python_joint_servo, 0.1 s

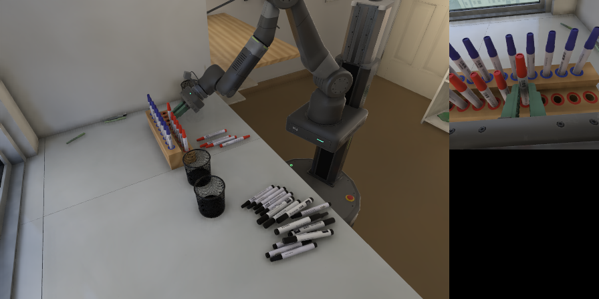R joints 31 43 97 -30 -22 22, 622 -350 924, 82 -26 -50, -30 -95 1, 12. Torso joints 397. Base. Camera 1084 435 1503, -51 -56 -65, -71 70 -4
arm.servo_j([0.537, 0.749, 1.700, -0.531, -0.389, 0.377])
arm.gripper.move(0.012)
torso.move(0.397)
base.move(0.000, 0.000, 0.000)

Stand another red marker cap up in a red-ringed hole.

arm.servo_j([0.534, 0.760, 1.698, -0.516, -0.396, 0.362])
arm.gripper.move(0.000)
